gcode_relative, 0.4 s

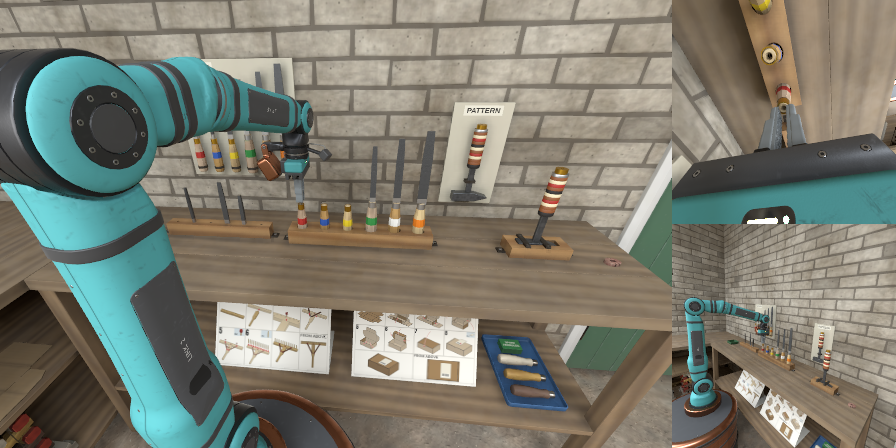R 501 -283 145, 0 0 -100, -91 40 0, 9. Camera -296 -140 507, 83 -26 -49, -31 -95 -1

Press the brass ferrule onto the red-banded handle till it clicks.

G91 G1 X-0.1 Y1.1 Z-24.5 A0.0 B0.0 C0.0 S9.3
